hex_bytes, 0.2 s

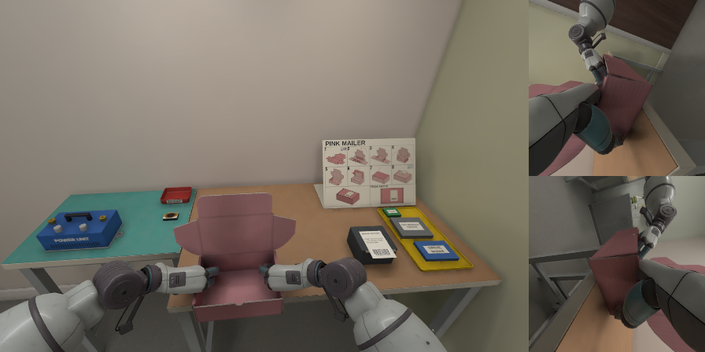R 37 657 476, -18 68 71, -98 -9 -16, 3, tips 15 48 150, 30 71 154, 5 72 153. L -192 650 452, 8 75 66, -99 12 -2, 12, tips 22 -42 152, 29 -74 153, 6 -74 153. Base. Head 9 32. Camera 686, 0 53 85, 100 0 0

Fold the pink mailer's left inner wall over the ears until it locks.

800800800800800800FFF8008008008008008008008008007E08007E17CC6C681FE0C80685881980D80E80D80081880D800800800800800
